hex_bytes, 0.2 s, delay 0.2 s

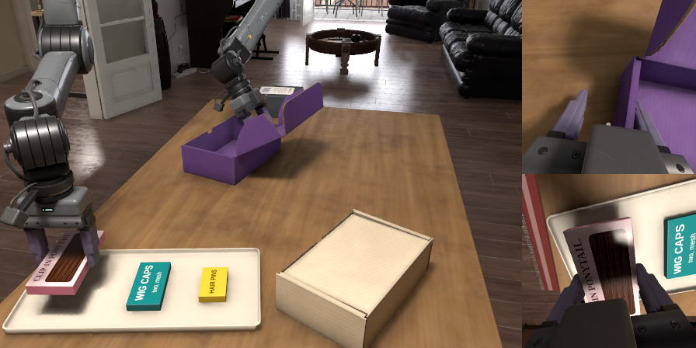R -326 481 630, 0 100 -1, 100 0 -2, 74. L 7 515 1253, 51 82 -28, -48 0 -88, 62. Base. Camera 552, 0 46 89, 100 1 0

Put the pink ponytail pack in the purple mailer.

9F88B37937F780D8623E9800800800800800800579800800800
